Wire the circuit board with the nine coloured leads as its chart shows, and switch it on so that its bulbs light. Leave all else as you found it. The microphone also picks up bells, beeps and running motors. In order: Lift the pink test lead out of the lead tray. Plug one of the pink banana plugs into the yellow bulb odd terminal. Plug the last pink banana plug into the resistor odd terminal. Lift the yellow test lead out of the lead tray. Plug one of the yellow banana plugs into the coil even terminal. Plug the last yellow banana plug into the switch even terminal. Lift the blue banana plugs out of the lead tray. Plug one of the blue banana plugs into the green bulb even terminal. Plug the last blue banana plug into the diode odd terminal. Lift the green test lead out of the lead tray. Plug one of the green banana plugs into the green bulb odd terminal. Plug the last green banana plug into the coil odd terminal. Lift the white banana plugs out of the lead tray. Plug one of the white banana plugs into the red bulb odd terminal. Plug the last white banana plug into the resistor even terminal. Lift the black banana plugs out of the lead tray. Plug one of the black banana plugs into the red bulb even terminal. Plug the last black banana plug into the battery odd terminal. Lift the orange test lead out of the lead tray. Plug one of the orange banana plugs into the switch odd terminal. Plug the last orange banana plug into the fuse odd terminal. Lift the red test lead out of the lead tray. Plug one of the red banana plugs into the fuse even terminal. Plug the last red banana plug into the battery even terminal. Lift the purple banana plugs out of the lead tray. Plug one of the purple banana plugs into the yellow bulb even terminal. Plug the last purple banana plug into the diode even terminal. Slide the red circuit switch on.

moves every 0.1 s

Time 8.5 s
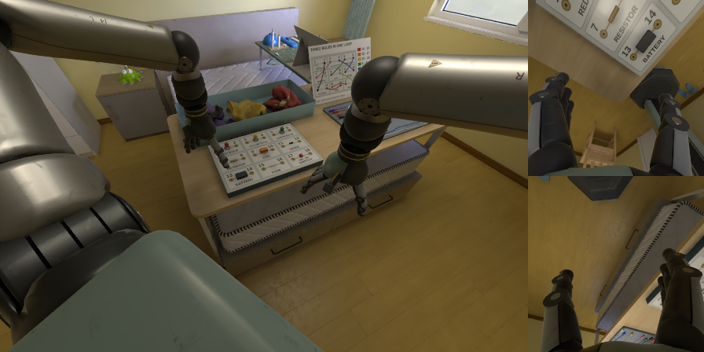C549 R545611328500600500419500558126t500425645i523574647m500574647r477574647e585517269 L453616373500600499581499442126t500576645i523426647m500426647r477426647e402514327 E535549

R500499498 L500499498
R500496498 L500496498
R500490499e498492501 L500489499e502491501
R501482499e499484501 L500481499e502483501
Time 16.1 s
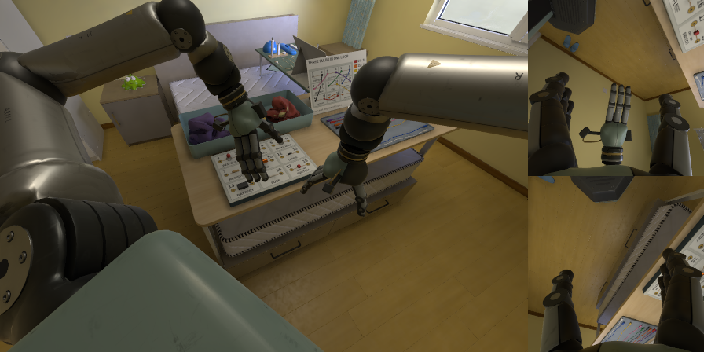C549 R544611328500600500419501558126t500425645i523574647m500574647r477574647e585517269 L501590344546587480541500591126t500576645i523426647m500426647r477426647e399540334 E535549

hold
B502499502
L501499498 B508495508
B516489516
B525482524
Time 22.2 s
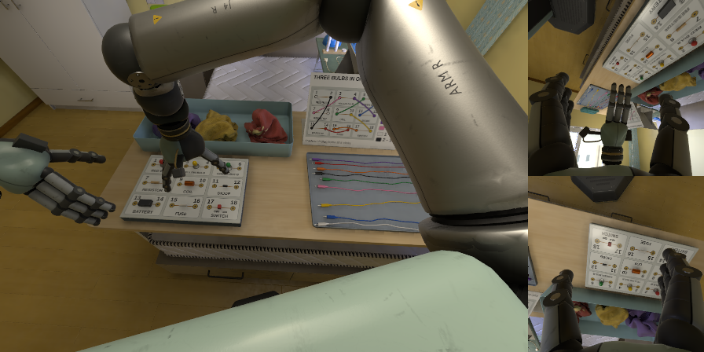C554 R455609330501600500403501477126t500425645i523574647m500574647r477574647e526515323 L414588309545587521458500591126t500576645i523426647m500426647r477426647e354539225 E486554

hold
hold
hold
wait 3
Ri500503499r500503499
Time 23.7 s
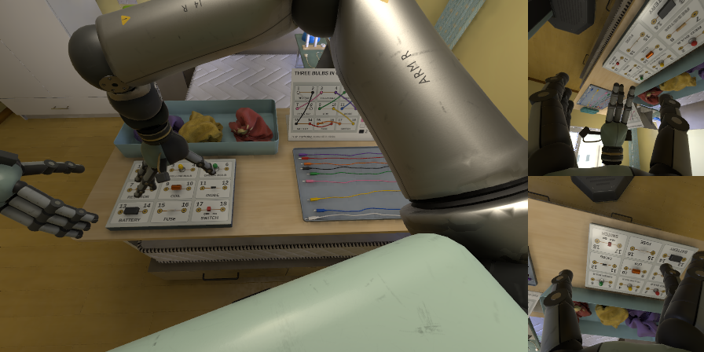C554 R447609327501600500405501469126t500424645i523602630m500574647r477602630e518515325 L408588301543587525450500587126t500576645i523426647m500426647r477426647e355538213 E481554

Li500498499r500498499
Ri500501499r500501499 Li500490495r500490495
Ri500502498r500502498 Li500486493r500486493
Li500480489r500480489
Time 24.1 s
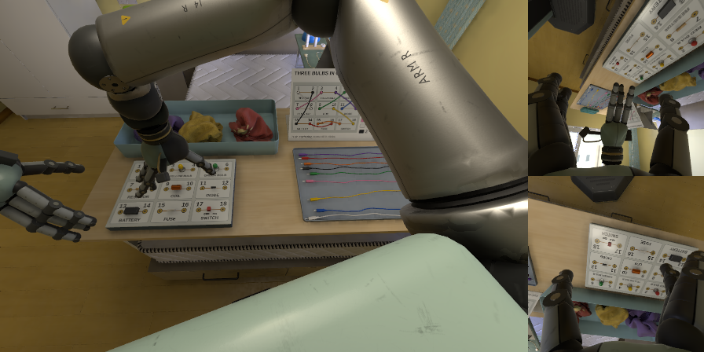C554 R447609327501600500405501469126t500424645i523600632m500574647r477600632e518515325 L408588301543587525450500587126t500576645i523418643m500426647r477418643e355538213 E481554

Ri500504496r500504496 Li500485491r500485491
Ri500504496r500504496 Li500487491r500487491
Ri500503498r500503498 Li500491493r500491493
hold
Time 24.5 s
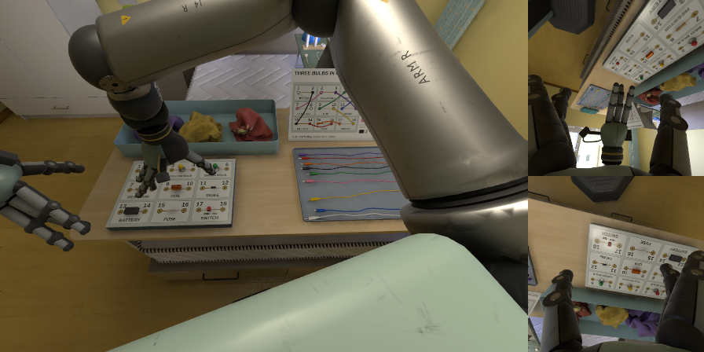C554 R447609327501600500405501469126t500424645i523600631m500574647r477600631e518515325 L408588301543587525450500587126t500576645i523399631m500426647r477399631e355538213 E481554

Ri500503497r500503497
R507501502500498500500t500504500m500496500 L502502504t500496500m500504500
R515503505500494500500t500507500m500493500 L503507512t500493500m500508500
R528506510500488500500t500510500m500490500 L504516525t500490500m500510500
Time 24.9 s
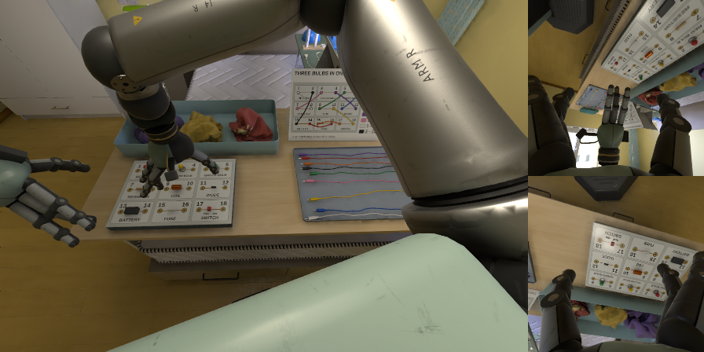C554 R449610328501600500406501465124t500428645i523602629m500569647r477602629e521515326 L408590304544586525450500587124t500572645i523398630m500430647r477398630e355538215 E481554

R540509516499482501500t500510500m500490500 L505524539t500489500m500510500
R547511519499479501500t500509500m500490500 L506530548t500491500m500510500
R550512520499477500500t500508499m500490499e540498510 L506533551t500492500m500510500
R552513520499476500500t500506499m500489499e541497507 L505533551t500494500m500511500
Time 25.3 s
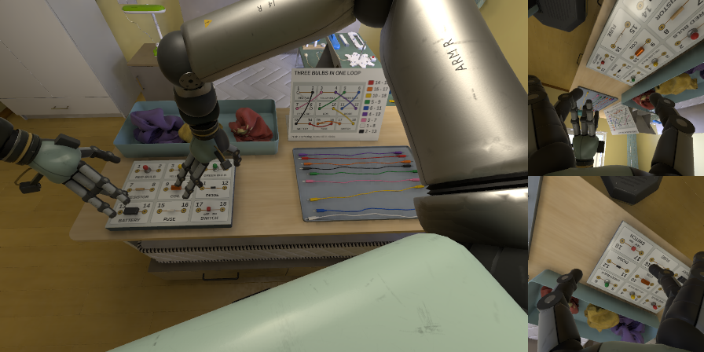C554 R470615336500600499424499435097t500440645i523603629m500555647r477603629e537515331 L410604325544587524451501587097t500560646i523398630m500445647r477398630e357537233 E481554

R554513520499475500500t500506500m500489500e543499506 L505532549t500494499m500511500
R555513520499475500500t500507500m500489498e544501504 L505532548t500494499m500511500
R556513521500475501500t500508500m500489494e544502501 L505533547t500493499m500511500
R555514522500476501500t500509500m500489489e542502499 L505532542t500492500m500512500
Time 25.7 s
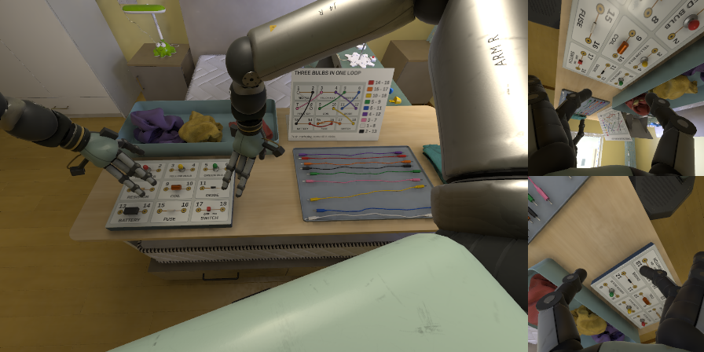C554 R494621345500600498453498412075t500447645i523603629m500540643r477603629e557514332 L412618346544587524451501587077t500553645i523398630m500458647r477398630e363539253 E482554

R553513520499478500500t500509499m500490486e541511501 L505530534t500491500m500512500
R551512519499479500500t500509496m500490490e541518501 L503525524t500491500m500512500
R550512519500480500500t500509493m500490495e541523500 L501517514t500491500m500512500
R549514519500480500500t500509490m500490499e538523498 L500509507t500491500m500512500
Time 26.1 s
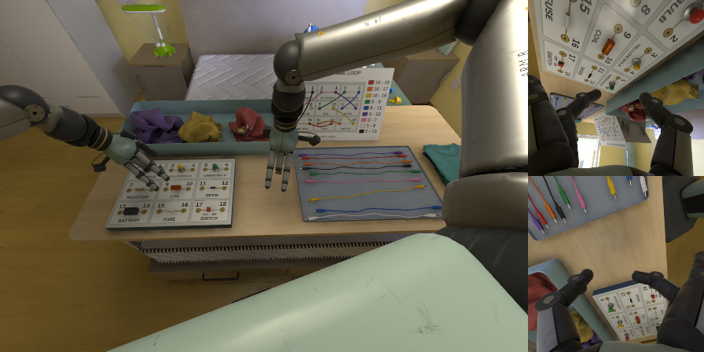C554 R513627352500600496479496402055t500457642i523603629m500529631r477603629e576521331 L413628355544587524451501587057t500545645i523398630m500470647r477398630e368544264 E481554

R548517518500481501500t500509487m500489499e534523496 Lt500491500m500506500
R542524516500485500500t500509490m500495500e528524497 Lt500490500m500506500
R533530512500490500500t500509494m500495500e518528500 Lt500489500m500504500
R525533509500494500500t500507498m500496500e510526502 Lt500488500
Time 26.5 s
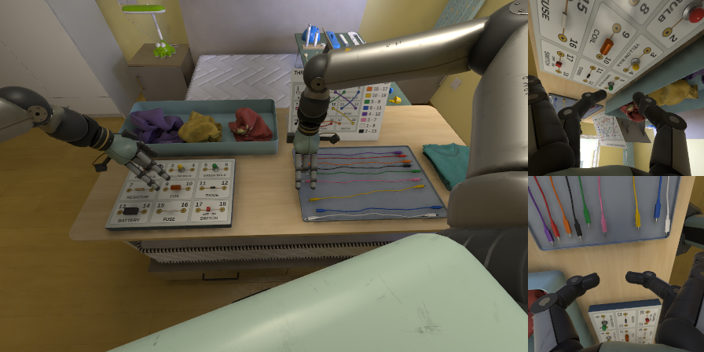C554 R532639360500600495502495400032t500470629i523603629m500520631r477603629e589531330 L413628356544586525450500587036t500533645i523398630m500479647r477398630e368545265 E481554

R520534508500496500500t500506500e507524502 Lt500488500
R518534507t500506501e505525502 Lt500496499m500507498
R518533506501498500500t500506500e505525501 Lt500488496i500502502m500520492r500502502
R514526505501498500500t500505500 Lt500497500i500499499m500499500r500499499
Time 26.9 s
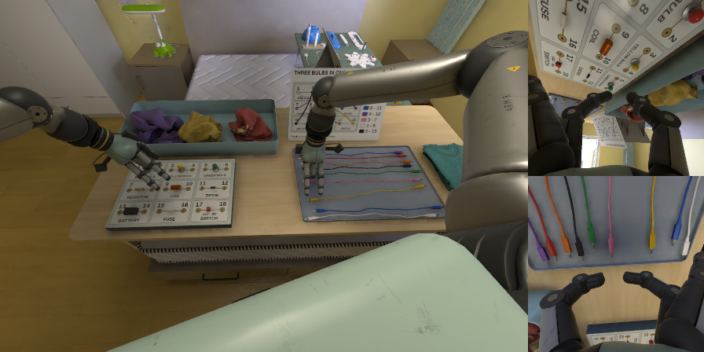C554 R539652363500600495506495400024t500475629i523603629m500517631r477603629e592542330 L413628356544586525450500587019t500524644i523398630m500487645r477398630e369545265 E482554

R511519503t500505500 Lt500498500i500499499m500499501r500499499
R506511502t500502500 Lt500500502m500489504
Rt500502498i500498501m500496498r500498501
Rt500501499i500500501m500500501r500500501
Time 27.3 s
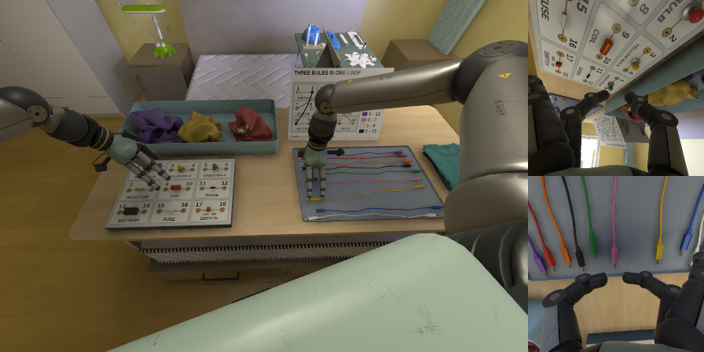C554 R542658364500600495507495400019t500479629i523602629m500516630r477602629e593545330 L413628356544586525450500587021t500522645i523399630m500482646r477399630e368545265 E481554

Rt500501499m500498499 Lr500498498
Rt500502501m500502501
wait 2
R500498498
L499499498
hold
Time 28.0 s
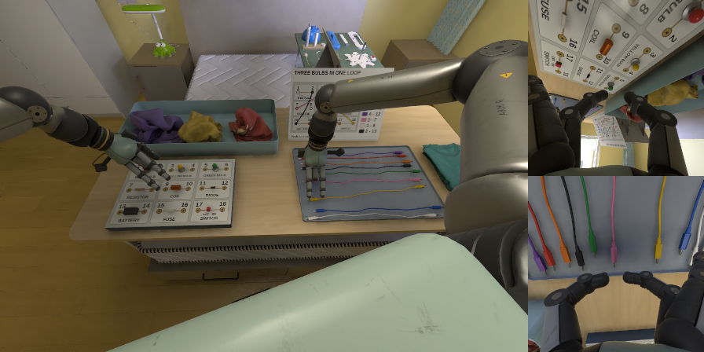C554 R542657364500600495507495400018t500482629i523602629m500517631r477602629e593545330 L413628356544586525450500587023t500521645i523399630m500481647r477399631e368545265 E481554

hold
hold
R500505499501500500500
R500511499502501500500
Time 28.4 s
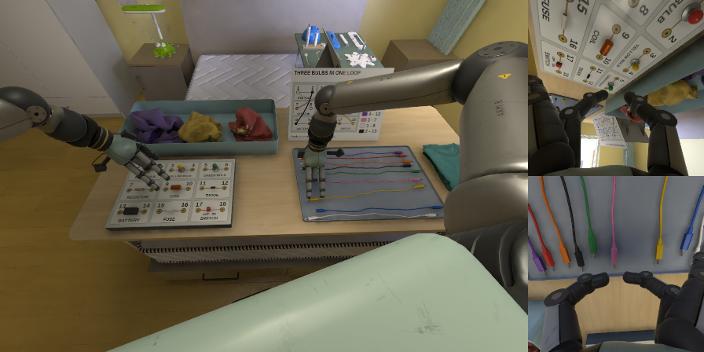C554 R542659364500600496507496400018t500482629i523602629m500517631r477602629e593545330 L413628356544586525450500587023t500521645i523399630m500481647r477399631e368545265 E481554

R501519498503503500500
R500524498503503500500
R500523499502502500500e498520501 Le502502503
R500518500
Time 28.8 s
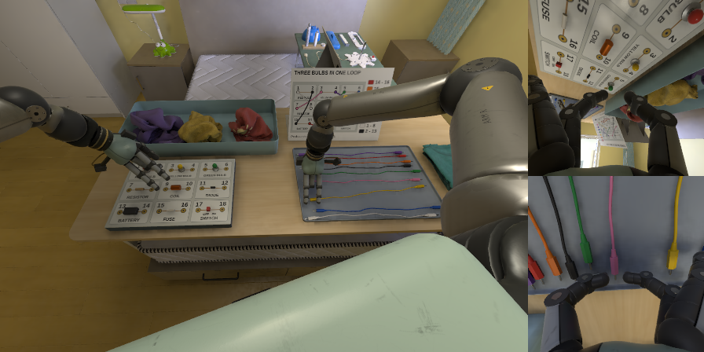C554 R542668364500600499503499400018t500482629i523602629m500517631r477602629e592551331 L413628356544586525450500587023t500521645i523399630m500481647r477399631e368545265 E481554

R501511499501501500500
R500505499
hold
hold
R500499499
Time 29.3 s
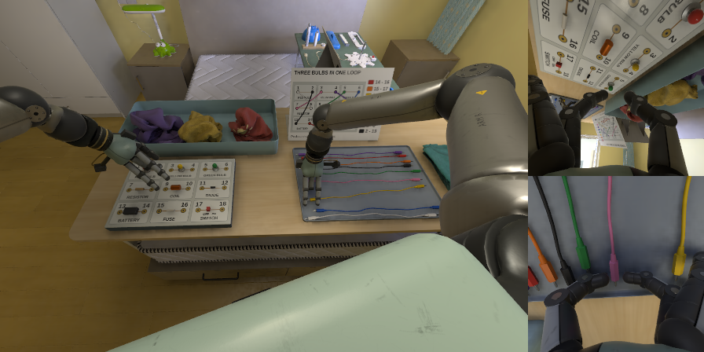C554 R542671364500600500503500400018t500482629i523602629m500517631r477602629e592554331 L413628356544586525450500587023t500521645i523399630m500481647r477399631e368545265 E481554

hold
Rt500502500m500498500
R500500499t500505500m500495500
Rm500495500
R500500500t500504500m500495500
Rt500504500m500495500
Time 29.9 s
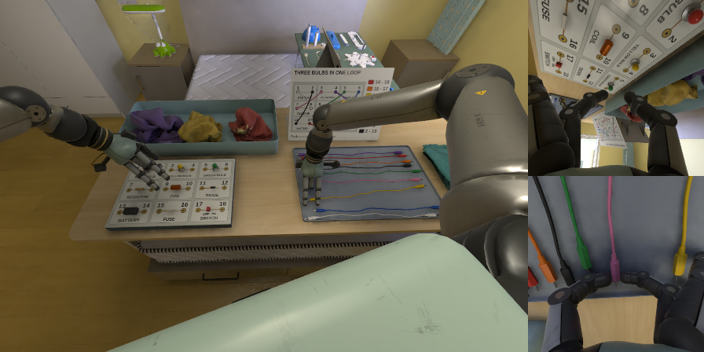C554 R542671364500600500503500400009t500486629i523602629m500512631r477602629e592554331 L413628356544586525450500587023t500521645i523399630m500481647r477399631e368545265 E481554

Rt500499499m500499499
Rt500500498i500498502m500496497r500498502
Rt500501498i500494505m500495497r500494505
Ri500494505r500494505
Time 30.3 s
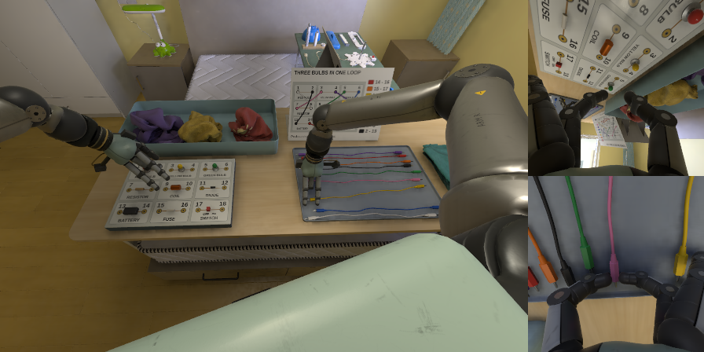C554 R542671364500600500503500400008t500485629i523600631m500511630r477600631e592554331 L413628356544586525450500587023t500521645i523399630m500481647r477399631e368545265 E481554

Rt500503499i500494505r500494505
Ri500494505r500494505
Ri500494505r500494505
Ri500494505r500494505
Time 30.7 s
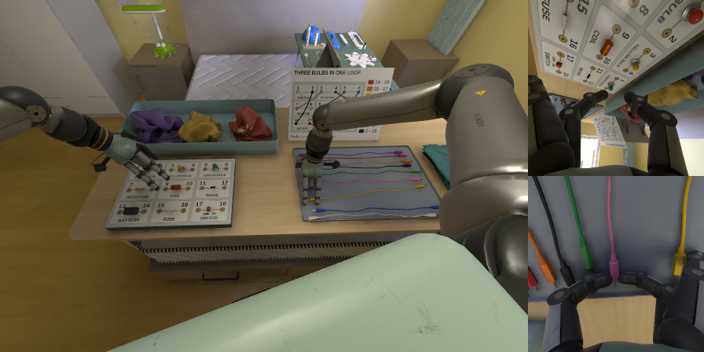C554 R542671364501600499503499400007t500486629i523597634m500510630r477597634e592554331 L413628356544586525450500587023t500521645i523399630m500481647r477399631e368545265 E481554

hold
hold
hold
hold
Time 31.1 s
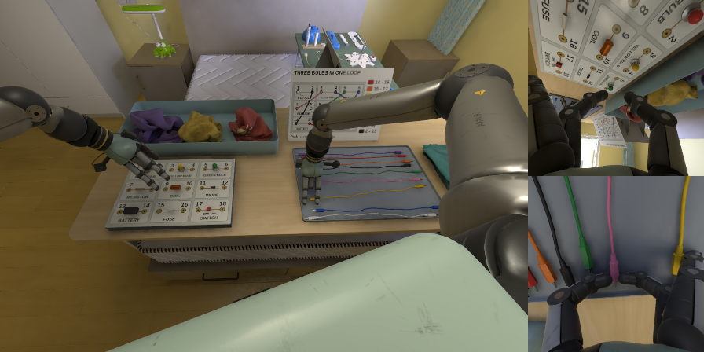C554 R542671364501600499503499400007t500486629i523596635m500510630r477595636e592554331 L413628356544586525450500587023t500521645i523399630m500481647r477399631e368545265 E481554

hold
hold
hold
hold
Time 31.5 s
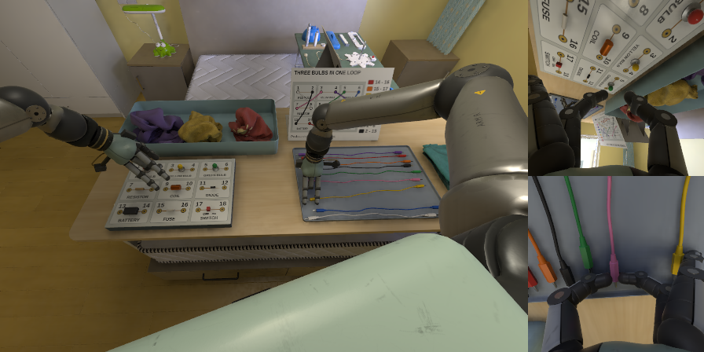C554 R542671364501600499503499400007t500486629i523596635m500510630r477595636e591554331 L413628356544586525450500587023t500521645i523399630m500481647r477399631e368545265 E481554

hold
hold
hold
hold
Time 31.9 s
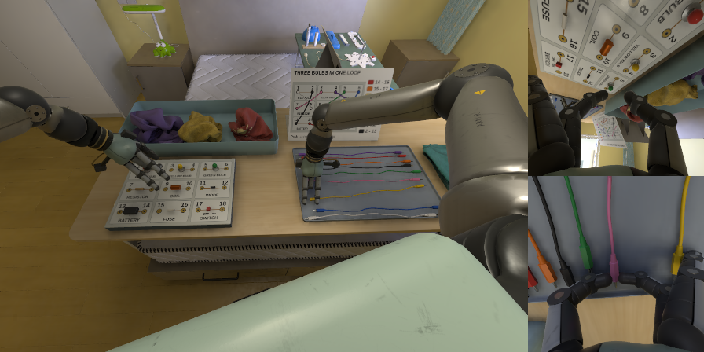C554 R542671364501600499503499400007t500486629i523596635m500510630r477595636e591554331 L413628356544586525450500587023t500521645i523399630m500481647r477399631e368545265 E481554

R500498500
R500494500501501501500
R500486500501503502500
R499478499500507504500 L501499499
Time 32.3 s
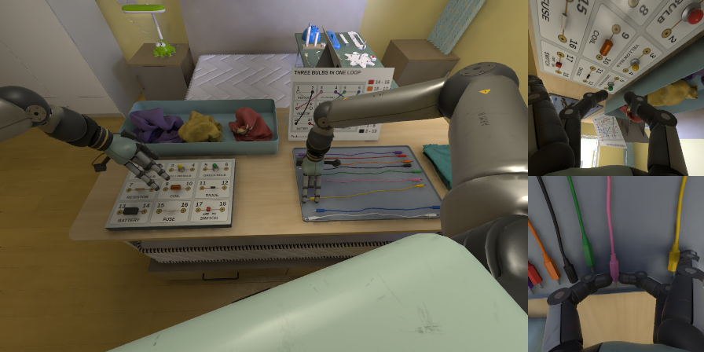C554 R542668364499600499501499400007t500486629i523592638m500510630r477592638e593553330 L413628356544586525450500587023t500521645i523399630m500481647r477399631e368545265 E481554

R496468498497516508500
R494459499494524512500
R492455499492529514500
R491453499489532515500
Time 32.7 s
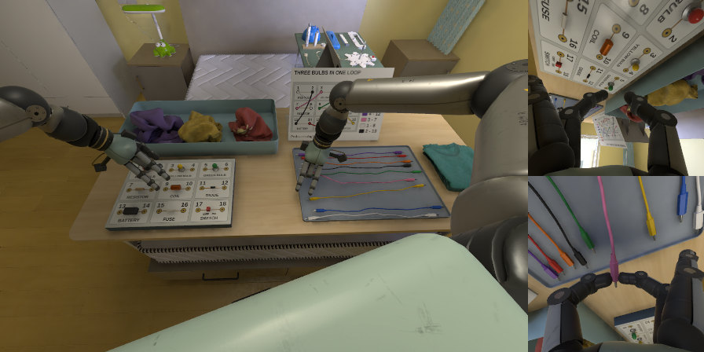C554 R539652364482598495469490405007t500486629i523591638m500510630r477591638e604549324 L413628356544586525450500587023t500521645i523399630m500481647r477399631e368545265 E481554

R491451499486533516500
R491449500484533516500e520492484
R490451499482531514500
R490452499481529513500
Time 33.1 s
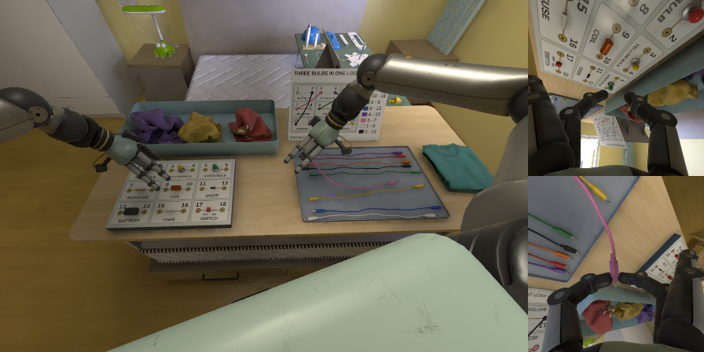C554 R535634364460591490437465431007t500486629i523591638m500510630r477591638e613547316 L413629356544586525450500587023t500521645i523399630m500481647r477399631e368545265 E481554

R491454499479527513500
R490454499477526513500
R487454500475526512500
R484455501474524511500
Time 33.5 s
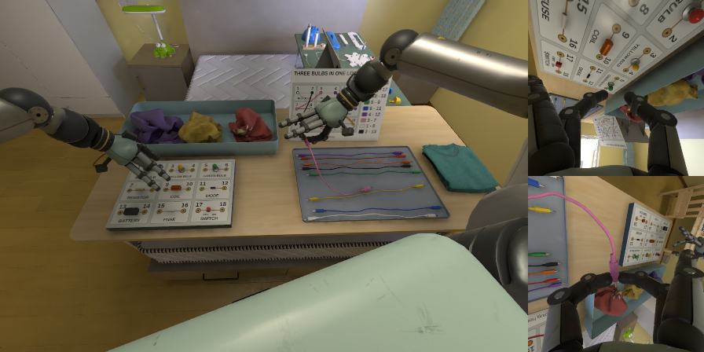C554 R530614364438577484427436476007t500486629i523591638m500510630r477591638e617547312 L413629356544586525450500587023t500521645i523399630m500481647r477399631e368545265 E481554

R481456502473522511500
R478456502472521511500
R477457503470519511500
R477456503469518511500
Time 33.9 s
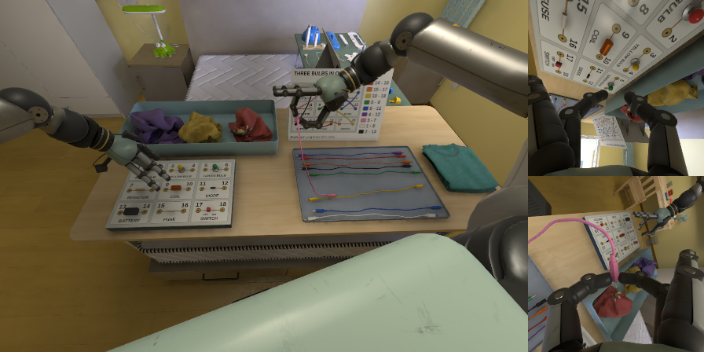C554 R520592366419555479441427534007t500486629i523591638m500510630r477591638e617549312 L413629356544586525450500587023t500521645i523399630m500481647r477399631e368545265 E481554

R476456503468516510500e497506504
R476456502467514510500e497507504
R476456503466511510500
R476457503465510509500
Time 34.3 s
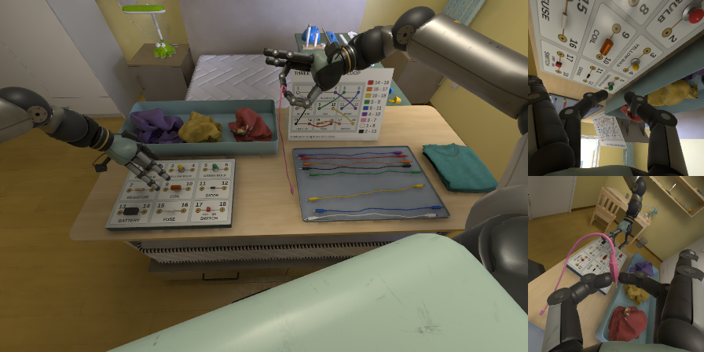C554 R509573368408532476462447576007t500486629i523591638m500510630r477591638e616552313 L413629356544586525450500587023t500521645i523399630m500481647r477399631e368545265 E481554

R475456503463508509500
R473455503463506510500
R468461503469504509500
R462470503477502506500
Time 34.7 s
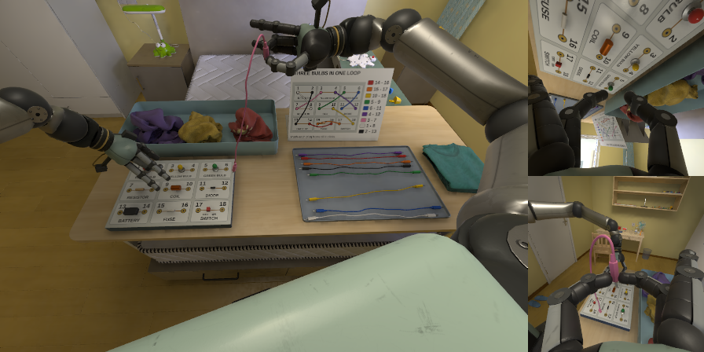C554 R499556370404509475474484595007t500486629i523591638m500510630r477591638e611560317 L413629356544587525450500587023t500521645i523399630m500481647r477399631e368545265 E481554

R453479504486501504500
R446488504494501502500
R442491504
R441493503
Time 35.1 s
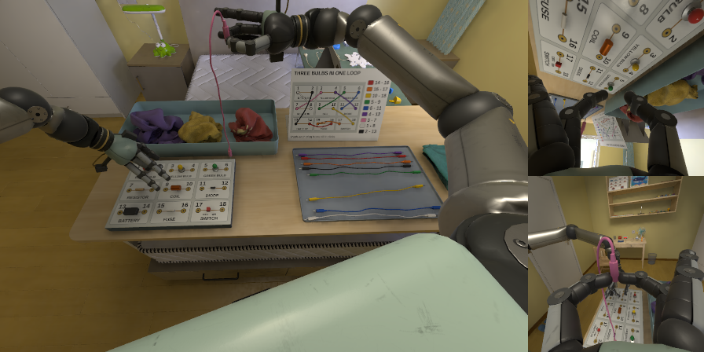C554 R475548373403500475475501597007t500486629i523591638m500510630r477591638e596564328 L413629356544587525450500587023t500521645i523399630m500481647r477399631e368545265 E481554

R441492503t500504498m500496499e448504523
R443493503
R443493503
R446493503
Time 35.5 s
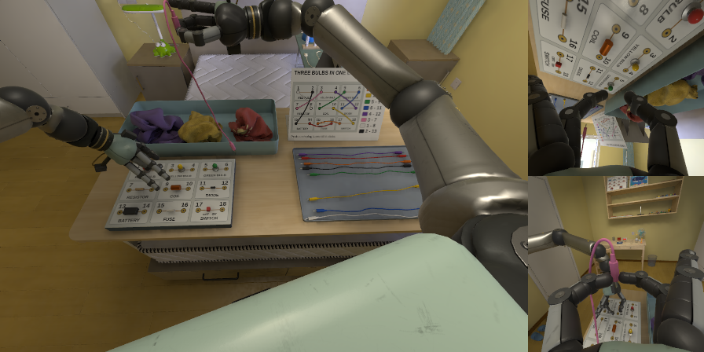C554 R450544375403500475475501597006t500487628i523591638m500511631r477591638e574563337 L413628356544586525450500587023t500521645i523399630m500481647r477399631e369545265 E481554

R457495502
R471498501
R487501500t500502499m500494497e482502501
R498503499
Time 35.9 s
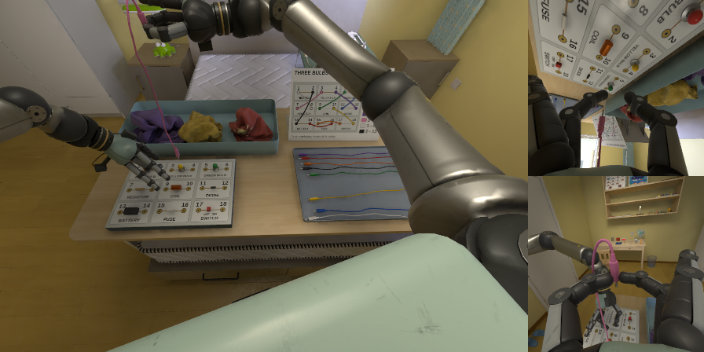C554 R436544376403500475475500597006t500487628i523591638m500511631r477591638e562562339 L413628356544586525450500587023t500521645i523399630m500481647r477399631e369545265 E481554

R502504499
R502503499
R501504499
R501504499
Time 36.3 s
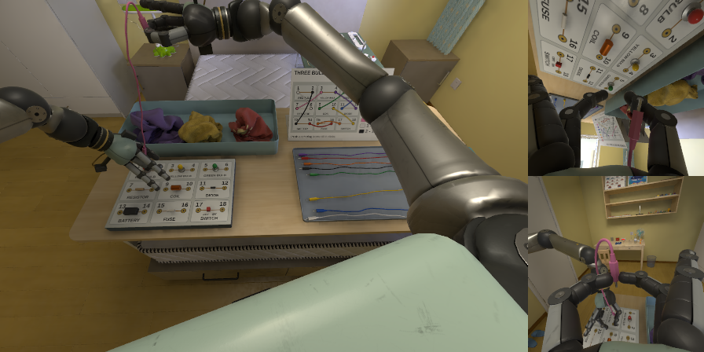C554 R436546376403500476476500597006t500487628i523591638m500511631r477591638e561563339 L413629356544586525450500587023t500521645i523399630m500481647r477399631e369545265 E481554

R501504499
R501504499
R501504498
R501504498
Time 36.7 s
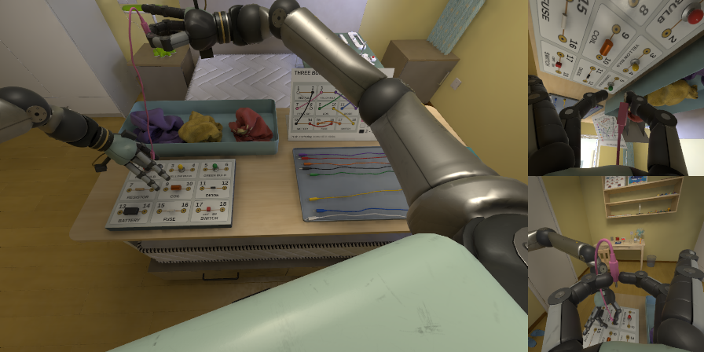C554 R436548376403501476476500597006t500487628i523591638m500511631r477591638e562564339 L413629356544586525450500587023t500521645i523399630m500481647r477399631e369545265 E481554

R501503499
R501503499
R501502499
R501501498
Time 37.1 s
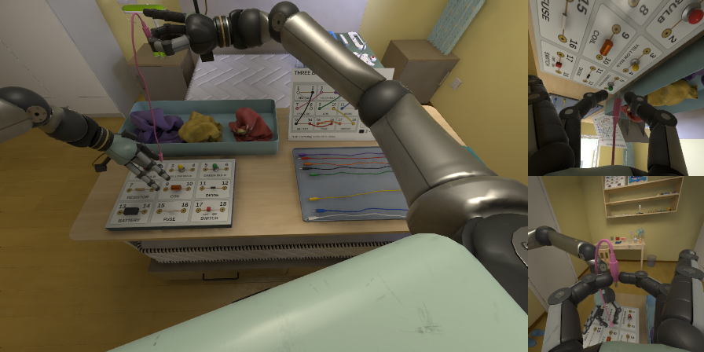C554 R436550376403501476476500597006t500487628i523591638m500511631r477591638e562565339 L413629356544586525450500587023t500521645i523399630m500481647r477399631e369545265 E481554

hold
R502499499
R502499499
hold
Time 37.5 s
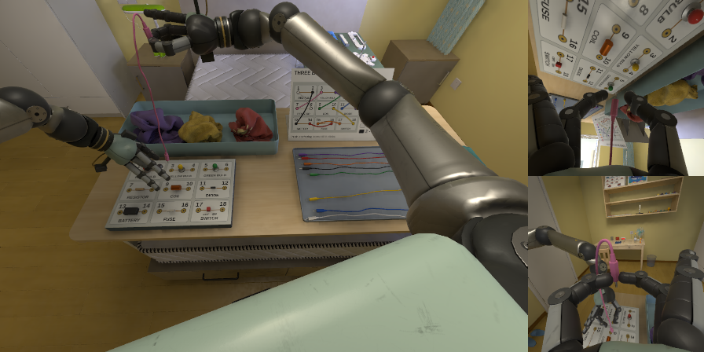C554 R436550376403500476476500597006t500487628i523591638m500511631r477591638e562565339 L413629356544586525450500587023t500521645i523399630m500481647r477399631e369545265 E481554

hold
Rt500502500m500494496
hold
hold
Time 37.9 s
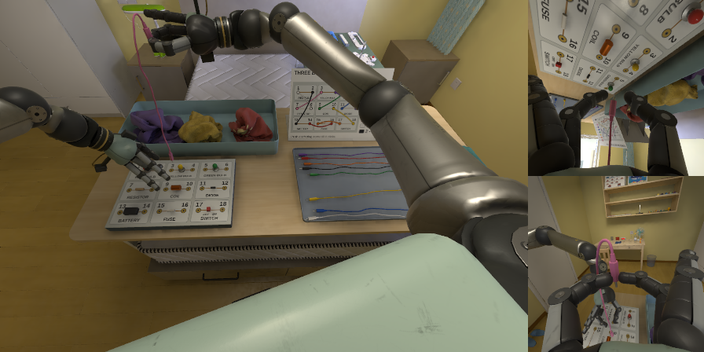C554 R436550376403501476476500597006t500487629i523591638m500510631r477591638e562565339 L413629356544586525450500587023t500521645i523399630m500481647r477399631e369545265 E481554

R502499498
hold
hold
hold
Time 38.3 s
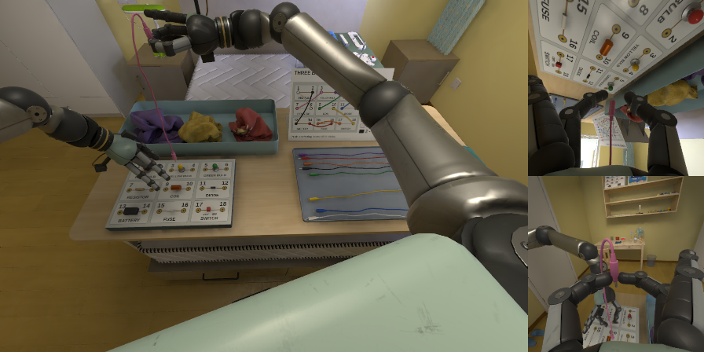C554 R436550376403501476476500597006t500486629i523591638m500510630r477591638e562566338 L413629356544586525450500587023t500521645i523399630m500481647r477399631e369545265 E481554

hold
hold
hold
hold
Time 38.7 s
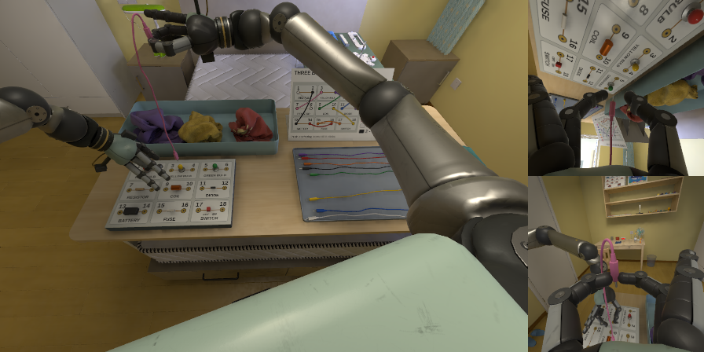C554 R436550376403501476476500597006t500486629i523591638m500510630r477591638e562566338 L413629356544586525450500587023t500521645i523399630m500481647r477399631e369545265 E481554

hold
hold
hold
hold
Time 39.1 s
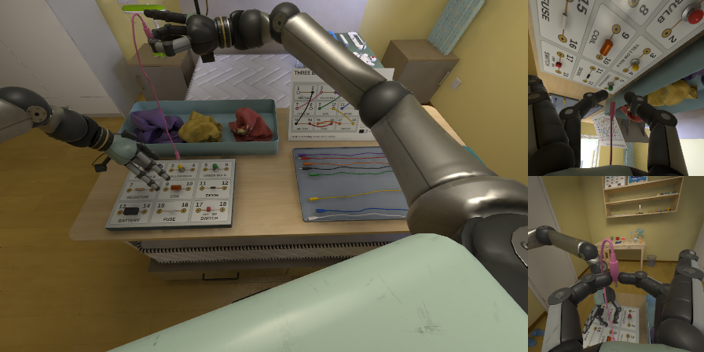C554 R436550376403501476476500597006t500486629i523591638m500510630r477591638e562566338 L413629356544586525450500587023t500521645i523399630m500481647r477399631e369545265 E481554

hold
hold
hold
hold
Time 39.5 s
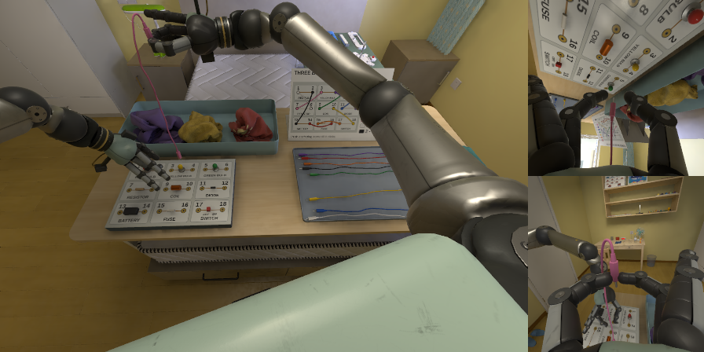C554 R436550376403501476476500597006t500486630i523591638m500510630r477591638e562566338 L413629356544586525450500587023t500521645i523399630m500481647r477399631e369545265 E481554

hold
hold
R501499499
Rt500503498m500496498
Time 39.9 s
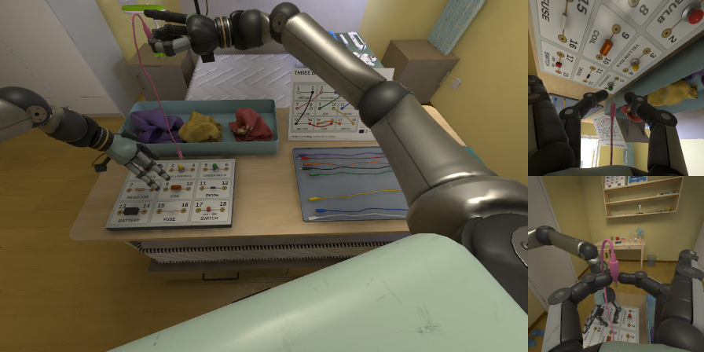C554 R436550376403500476476500597006t500486630i523591638m500510630r477591638e562566338 L413629356544586525450500587023t500521645i523399630m500481647r477399631e369545265 E481554

hold
hold
hold
hold
